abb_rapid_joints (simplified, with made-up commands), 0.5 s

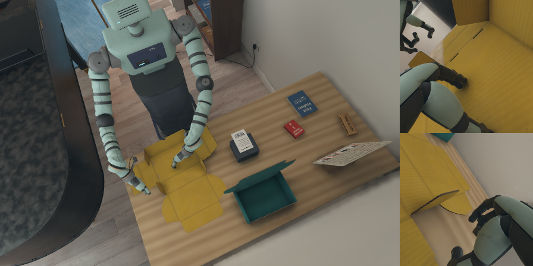R joints 50 28 -6 64 61 -68 1, 686 -262 62, 17 5 -98, 91 38 17, 29, tips 13 10 91, 13 68 92, 5 37 62. L joints 78 14 -69 40 117 -56 -36, 600 -49 14, 1 -2 -100, -24 97 -3, 80, tips 13 7 104, 17 -86 105, 4 -86 105. Torso joints 221. Base. Camera 1027 40 1250, -40 5 -92, 36 93 -11
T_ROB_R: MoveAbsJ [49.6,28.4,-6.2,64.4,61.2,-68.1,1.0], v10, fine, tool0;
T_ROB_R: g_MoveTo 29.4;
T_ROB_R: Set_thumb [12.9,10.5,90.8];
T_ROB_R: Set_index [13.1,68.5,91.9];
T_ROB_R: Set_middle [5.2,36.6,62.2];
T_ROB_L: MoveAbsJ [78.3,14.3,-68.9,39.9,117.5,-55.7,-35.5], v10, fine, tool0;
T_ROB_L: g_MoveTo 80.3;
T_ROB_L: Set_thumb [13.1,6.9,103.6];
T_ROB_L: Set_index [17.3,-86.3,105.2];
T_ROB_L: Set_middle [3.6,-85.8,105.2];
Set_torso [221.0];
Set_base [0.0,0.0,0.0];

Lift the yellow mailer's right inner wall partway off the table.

T_ROB_R: MoveAbsJ [39.8,34.2,-3.0,71.4,66.9,-68.4,-4.6], v200, fine, tool0;
T_ROB_R: g_MoveTo 29.9;
T_ROB_R: Set_thumb [12.6,10.1,90.9];
T_ROB_R: Set_index [13.1,68.6,91.9];
T_ROB_R: Set_middle [5.1,36.2,61.4];
T_ROB_L: MoveAbsJ [78.1,12.4,-68.8,36.1,118.0,-56.9,-37.3], v40, fine, tool0;
T_ROB_L: g_MoveTo 65.2;
T_ROB_L: Set_thumb [9.6,2.0,104.4];
T_ROB_L: Set_index [17.2,-86.2,105.2];
T_ROB_L: Set_middle [3.3,-81.5,107.2];
Set_torso [220.2];
Set_base [0.0,0.1,0.0];
